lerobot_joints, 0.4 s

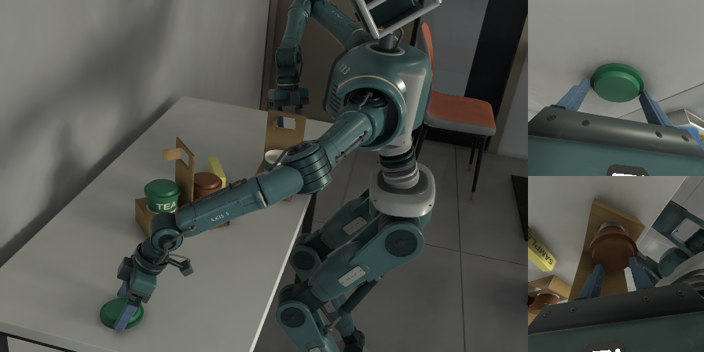R joints 116 38 -118 136 -70 53 142, 257 -74 145, -18 26 -95, -83 -55 1, 46. L joints 88 74 -119 57 110 -39 -4, 478 666 19, 40 13 -91, -32 95 -1, 89. Torso joints 333. Base. Camera 75 1613 900, 13 -87 -48, -98 -19 9
{"right_j1.pos": 116.3, "right_j2.pos": 38.2, "right_j3.pos": -118.1, "right_j4.pos": 136.1, "right_j5.pos": -70.4, "right_j6.pos": 53.0, "right_j7.pos": 141.7, "right_grip.pos": 41, "left_j1.pos": 87.9, "left_j2.pos": 74.5, "left_j3.pos": -119.3, "left_j4.pos": 57.1, "left_j5.pos": 110.3, "left_j6.pos": -39.3, "left_j7.pos": -4.2, "left_grip.pos": 80, "t1.pos": 333.4, "forward.pos": 0.0, "left.pos": 0.0, "turn_left.pos": 0.0}

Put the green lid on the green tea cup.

{"right_j1.pos": 115.0, "right_j2.pos": 37.6, "right_j3.pos": -119.2, "right_j4.pos": 135.8, "right_j5.pos": -72.5, "right_j6.pos": 51.9, "right_j7.pos": 142.2, "right_grip.pos": 41, "left_j1.pos": 87.8, "left_j2.pos": 74.3, "left_j3.pos": -119.3, "left_j4.pos": 56.9, "left_j5.pos": 110.5, "left_j6.pos": -39.2, "left_j7.pos": -4.4, "left_grip.pos": 79, "t1.pos": 333.3, "forward.pos": 0.0, "left.pos": 0.0, "turn_left.pos": 0.0}
